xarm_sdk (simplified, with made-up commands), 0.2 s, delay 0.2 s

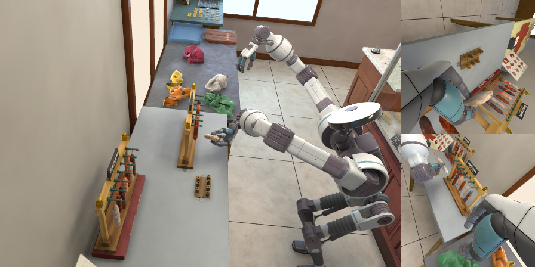R 655 -604 344, 1 0 -100, 77 64 0, 37, tips 22 29 153, 30 87 155, 6 86 154. L 830 -46 185, 85 46 25, 1 -49 87, 10, tips 22 -36 153, 24 -78 155, 9 -56 78. Base. Camera 907 1361 1332, 0 -78 -62, -99 -6 8
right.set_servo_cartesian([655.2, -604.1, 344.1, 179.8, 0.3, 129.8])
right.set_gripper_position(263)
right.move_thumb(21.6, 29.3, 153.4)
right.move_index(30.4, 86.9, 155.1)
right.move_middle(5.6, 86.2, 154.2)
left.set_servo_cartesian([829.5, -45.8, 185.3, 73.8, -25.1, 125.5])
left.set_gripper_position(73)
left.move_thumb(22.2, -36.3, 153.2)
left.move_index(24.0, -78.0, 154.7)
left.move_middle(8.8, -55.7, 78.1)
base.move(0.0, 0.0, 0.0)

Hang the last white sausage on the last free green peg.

right.set_servo_cartesian([655.3, -604.3, 344.1, 179.8, 0.3, 129.8])
right.move_thumb(21.8, 29.4, 153.4)
right.move_index(30.3, 86.9, 155.1)
right.move_middle(5.7, 86.2, 154.2)
left.set_servo_cartesian([834.2, -46.5, 180.5, 71.6, -41.8, 121.9])
left.set_gripper_position(0)
left.move_thumb(23.2, -46.2, 151.0)
left.move_index(25.4, -67.9, 151.8)
left.move_middle(8.8, -55.8, 78.0)
base.move(-0.1, 0.0, 0.0)
